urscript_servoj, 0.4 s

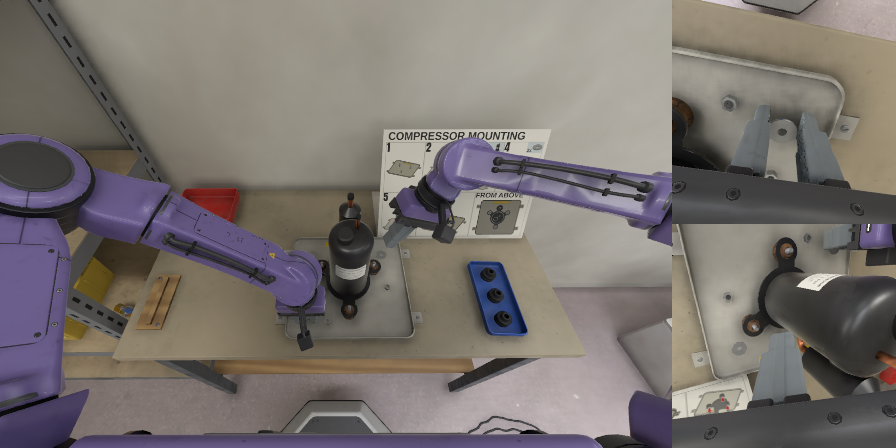R joints 113 51 64 110 -39 -71 58, 460 -115 185, -7 42 -90, -15 89 43, 0. L joints 111 19 46 122 -78 -57 112, 355 71 24, 3 0 -100, 0 100 0, 27. Torso joints 741. Base. Head 0 52. Camera 126 1 666, 62 0 -79, 0 -100 0
servoj([1.9743, 0.8901, 1.1095, 1.9272, -0.6879, -1.2437, 1.0097]) # right
rq_move(255) # right
servoj([1.9388, 0.3382, 0.7982, 2.1253, -1.3606, -1.0006, 1.9526]) # left
rq_move(182) # left
set_torso([0.741])
set_base([0.000, 0.000, 0.0000])
set_head([-0.0012, 0.9075])

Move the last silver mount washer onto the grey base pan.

servoj([1.9743, 0.8903, 1.1095, 1.9267, -0.6871, -1.2445, 1.0090]) # right
rq_move(254) # right
servoj([1.9155, 0.3216, 0.7819, 2.1087, -1.3990, -0.9795, 1.9660]) # left
rq_move(195) # left
set_base([0.000, 0.000, -0.0002])
set_head([0.0015, 0.9048])
